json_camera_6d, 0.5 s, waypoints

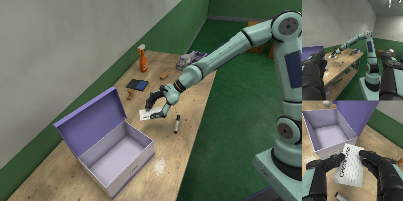R 3 51 927, -68 61 41, -27 -73 63, 43, tips 0 -33 176, 15 27 176, -15 38 178. L 383 144 260, -16 -60 78, 96 -28 -2, 152, tips 0 92 177, 15 -91 178, -15 -91 178. Camera 843, -6 -74 -67
{"right": {"position": [0.003, 0.051, 0.927], "rotation": [-0.685, -0.315, -0.657, -0.270, -0.727, 0.631], "gripper": 0.043, "thumb": [0.000, -0.033, 0.176], "index": [0.015, 0.027, 0.176], "middle": [-0.015, 0.038, 0.178]}, "left": {"position": [0.383, 0.144, 0.260], "rotation": [-0.232, -0.749, -0.621, 0.959, -0.281, -0.020], "gripper": 0.152, "thumb": [0.000, 0.092, 0.177], "index": [0.015, -0.091, 0.178], "middle": [-0.015, -0.091, 0.178]}}

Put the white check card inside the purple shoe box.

{"right": {"position": [-0.125, 0.149, 0.832], "rotation": [-0.644, -0.251, -0.723, -0.413, -0.681, 0.604], "gripper": 0.028, "thumb": [0.000, -0.026, 0.174], "index": [0.015, 0.026, 0.176], "middle": [-0.015, 0.028, 0.176]}, "left": {"position": [0.383, 0.144, 0.260], "rotation": [-0.232, -0.749, -0.621, 0.960, -0.280, -0.020], "gripper": 0.152, "thumb": [0.000, 0.092, 0.177], "index": [0.015, -0.091, 0.178], "middle": [-0.015, -0.091, 0.178]}}
